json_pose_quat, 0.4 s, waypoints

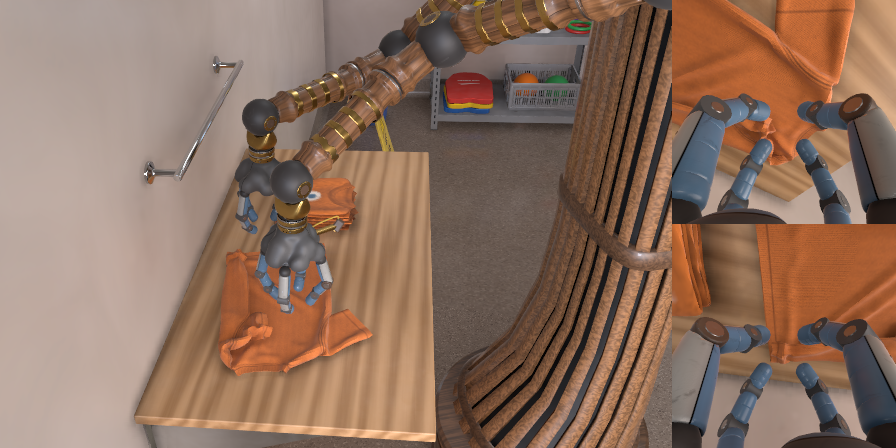R 716 -225 123, 6 -2 -100, 79 62 4, 51, tips 0 -35 179, 35 0 179, 0 35 179, -35 0 179. L 685 67 123, 5 -1 -100, -91 41 -5, 50, tips 0 35 179, 35 0 179, 0 -35 179, -35 0 179. Base. Camera 788 1174 1080, -14 -81 -57, -98 20 -3
{"right": {"position": [0.716, -0.225, 0.123], "rotation": [0.031, 0.438, 0.899, 0.005], "gripper": 0.051, "thumb": [0.000, -0.035, 0.179], "index": [0.035, 0.000, 0.179], "middle": [0.000, 0.035, 0.179], "ring": [-0.035, 0.000, 0.179]}, "left": {"position": [0.685, 0.067, 0.123], "rotation": [0.016, -0.542, 0.840, -0.018], "gripper": 0.050, "thumb": [0.000, 0.035, 0.179], "index": [0.035, 0.000, 0.179], "middle": [0.000, -0.035, 0.179], "ring": [-0.035, 0.000, 0.179]}, "base": [0.000, 0.000, 0.000]}

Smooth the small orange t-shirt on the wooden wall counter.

{"right": {"position": [0.587, -0.215, 0.103], "rotation": [0.000, 0.430, 0.903, 0.001], "thumb": [0.000, -0.036, 0.178]}, "left": {"position": [0.554, 0.084, 0.103], "rotation": [-0.003, -0.537, 0.843, 0.001]}}
